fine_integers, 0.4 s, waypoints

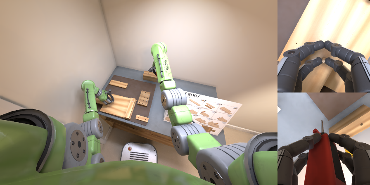R 680 -105 229, 20 -17 -96, 74 68 4, 11, tips 20 -11 144, 18 16 145, -18 25 146, -18 -22 145. L 473 289 65, 11 -37 -92, -95 -30 0, 0, tips 18 7 146, 18 -6 146, -18 -10 147, -18 10 146. Base. Camera 105 8 793, 55 5 -84, 10 -100 0
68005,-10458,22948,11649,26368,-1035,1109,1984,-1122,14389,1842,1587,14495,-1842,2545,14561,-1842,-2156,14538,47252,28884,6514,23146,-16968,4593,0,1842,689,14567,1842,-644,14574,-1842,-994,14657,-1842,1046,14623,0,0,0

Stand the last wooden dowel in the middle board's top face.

67979,-10431,23060,11649,26365,-1022,0,1750,1315,12964,2142,-2413,11795,-1542,-1855,12161,-1542,2244,11938,47293,28888,5707,23151,-16963,4592,0,1842,497,14555,1842,-442,14537,-1842,-536,14498,-1842,650,14474,-7,-7,-1
